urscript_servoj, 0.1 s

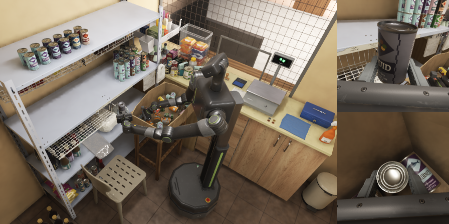R joints 0 23 72 -136 37 -31, 507 -386 807, 63 14 -77, 21 -98 0, 52. L joints 54 -15 37 -102 59 -87, 655 -211 1138, 14 -98 -14, -99 -14 0, 52. Torso joints 889. Camera 632 1118 2436, -17 -69 -70, -98 17 7
servoj([0.0042, 0.3993, 1.2625, -2.3712, 0.6513, -0.5460]) # right
rq_move(134) # right
servoj([0.9451, -0.2541, 0.6451, -1.7781, 1.0239, -1.5130]) # left
rq_move(134) # left
set_torso([0.889])

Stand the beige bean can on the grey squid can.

servoj([-0.0186, 0.4209, 1.3546, -2.4064, 0.7029, -0.4729]) # right
rq_move(156) # right
servoj([0.9425, -0.2547, 0.6505, -1.7802, 1.0248, -1.5104]) # left
rq_move(156) # left
